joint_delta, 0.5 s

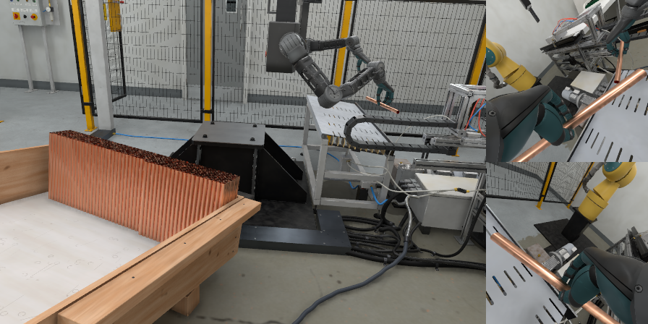R joints 38 18 -36 97 27 -85 22, 592 -87 702, -7 -1 -100, 95 30 -7, 13, tips 15 31 125, 22 60 125, 4 59 126, -13 58 122. L joints 59 69 -54 111 76 -65 12, 545 290 811, -1 1 -100, -88 47 1, 14, tips 13 -32 124, 21 -61 125, 4 -62 123, -12 -60 122. Torso joints 129. Base. Camera -51 -2215 1145, -6 92 -38, 100 9 4

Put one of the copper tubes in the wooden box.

R526596606600694429340487t500524491i498487495m501494497r501496499 L501500500500500499500486t499482494i499513495m500502499r500505498
